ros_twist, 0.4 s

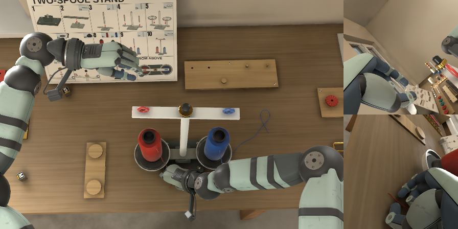R 404 37 761, 0 0 -100, 54 84 0, 5, tips 14 26 90, 15 53 92, 5 36 62, -8 34 55. L 555 112 1188, -13 -71 -69, -1 70 -72, 6, tips 13 -26 104, 13 -52 105, 5 -37 63, -8 -34 56. Base. Camera 191 34 1935, 35 0 -94, -1 -100 -1

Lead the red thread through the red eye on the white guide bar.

right_twist: {linear: {x: 0.001, y: -0.002, z: -0.005}, angular: {x: 0.00, y: 0.00, z: 0.00}}
right_gripper: {position: 0.006}
right_thumb: {thumb_x: 0.000, thumb_y: 0.000, thumb_z: 0.000}
right_index: {index_x: 0.000, index_y: 0.000, index_z: 0.000}
right_middle: {middle_x: 0.000, middle_y: 0.000, middle_z: 0.000}
right_ring: {ring_x: 0.000, ring_y: 0.000, ring_z: 0.000}
left_twist: {linear: {x: 0.000, y: 0.000, z: 0.000}, angular: {x: 0.00, y: 0.00, z: 0.00}}
left_gripper: {position: 0.006}
left_thumb: {thumb_x: 0.000, thumb_y: 0.000, thumb_z: 0.000}
left_index: {index_x: 0.000, index_y: 0.000, index_z: 0.000}
left_middle: {middle_x: 0.000, middle_y: 0.000, middle_z: 0.000}
left_ring: {ring_x: 0.000, ring_y: 0.000, ring_z: 0.000}
cmd_vel: {linear: {x: 0.000, y: 0.000}, angular: {z: 0.000}}
